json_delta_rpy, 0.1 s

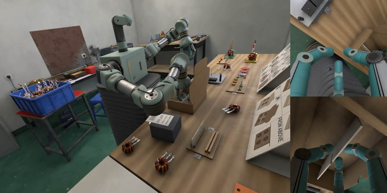R 431 -8 48, 5 16 -99, -99 14 -3, 23, tips 0 -20 147, 17 10 146, -17 10 146. L 384 280 212, 27 -19 -94, 86 -39 32, 24, tips 0 20 147, 17 -10 147, -18 -10 147. Base. Camera 650 -725 472, -52 73 -46, 85 50 -16

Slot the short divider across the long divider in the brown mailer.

{"right": {"position": {"x": 0.1, "y": -0.7, "z": 11.7}, "grip": 0.17}}
